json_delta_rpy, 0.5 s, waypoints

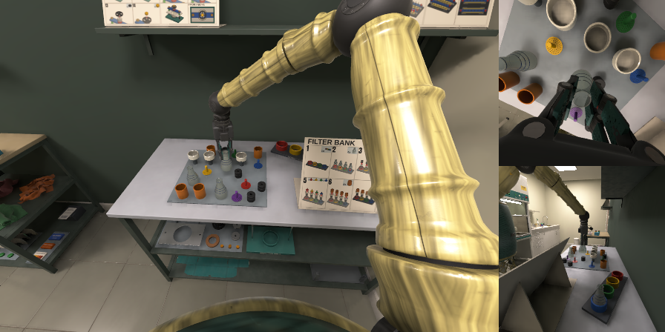R 814 -62 153, 0 0 -100, 0 -100 0, 24. Base. Head -13 40. Camera 133 -19 645, 75 -17 -64, -22 -98 0

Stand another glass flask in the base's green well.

{"arm": {"position": {"x": 12.8, "y": -102.0, "z": 42.9}, "rotation": {"roll": -0.2, "pitch": 0.0, "yaw": -0.1}, "grip": 0.15}, "base": {"forward": 0.3, "left": 0.0, "turn_left": 0.0}}
